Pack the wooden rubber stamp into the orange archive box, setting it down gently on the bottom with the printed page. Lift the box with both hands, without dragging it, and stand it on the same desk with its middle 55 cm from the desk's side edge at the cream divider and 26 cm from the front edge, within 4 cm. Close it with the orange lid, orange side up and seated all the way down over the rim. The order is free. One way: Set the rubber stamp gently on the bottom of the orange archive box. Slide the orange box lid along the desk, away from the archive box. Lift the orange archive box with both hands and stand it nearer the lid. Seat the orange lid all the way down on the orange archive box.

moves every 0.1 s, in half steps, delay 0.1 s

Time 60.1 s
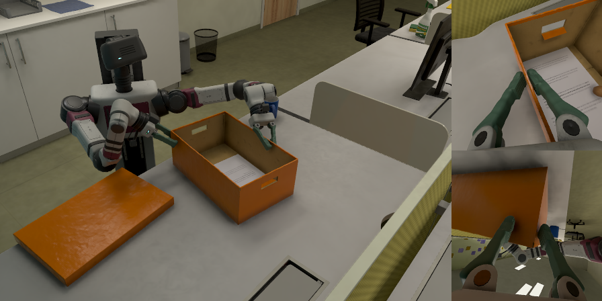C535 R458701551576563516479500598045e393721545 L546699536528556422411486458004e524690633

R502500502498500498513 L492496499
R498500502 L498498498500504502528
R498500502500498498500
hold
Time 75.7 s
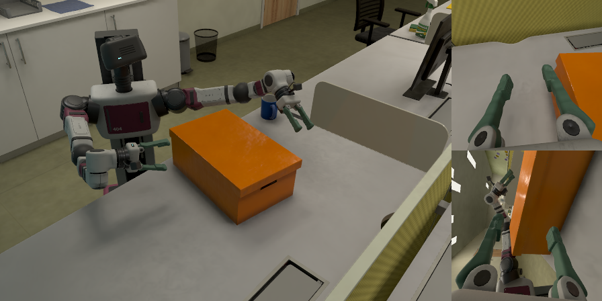C535 R456690512590519540484598489080e379708534 L575683544546550427426475437056e524690625

hold
hold
hold
hold
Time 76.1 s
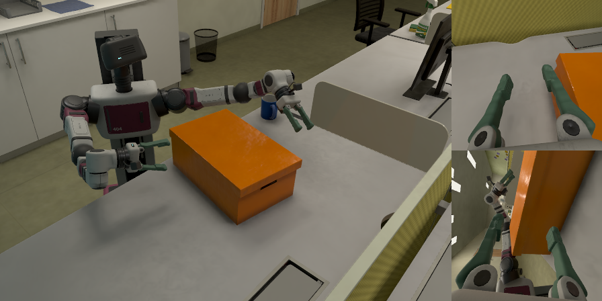C535 R456690512589519540484598489080e379708534 L575683544546550427427475437056e524690625

hold
hold
hold
hold
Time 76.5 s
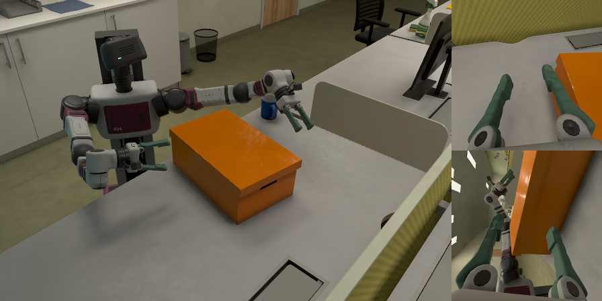C535 R456690512589519540484598489080e379708534 L575683544546550427427475437056e524690625

done
